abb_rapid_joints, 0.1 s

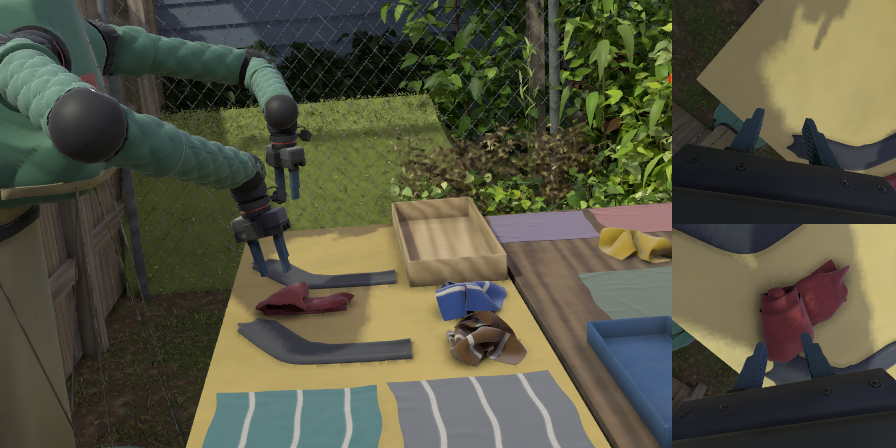R joints 81 62 -113 130 52 -71 7, 569 -281 90, 22 -7 -97, 92 -31 23, 44. L joints 71 52 -92 128 70 -84 118, 560 169 142, 0 1 -100, 64 -77 -1, 50. Torso joints 788. Base. Camera 821 -2072 679, -6 96 -27, 100 4 -8
T_ROB_R: MoveAbsJ [81.5,61.6,-112.9,130.2,51.7,-70.9,7.0], vmax, fine, tool0;
T_ROB_R: g_MoveTo 43.7;
T_ROB_L: MoveAbsJ [71.1,51.8,-92.2,128.4,69.9,-84.5,117.9], vmax, fine, tool0;
T_ROB_L: g_MoveTo 50.1;
Set_torso [788.3];
Set_base [0.0,0.0,0.0];

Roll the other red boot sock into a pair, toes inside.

T_ROB_R: MoveAbsJ [79.4,61.7,-113.6,130.7,46.8,-70.6,9.3], vmax, fine, tool0;
T_ROB_R: g_MoveTo 50.3;
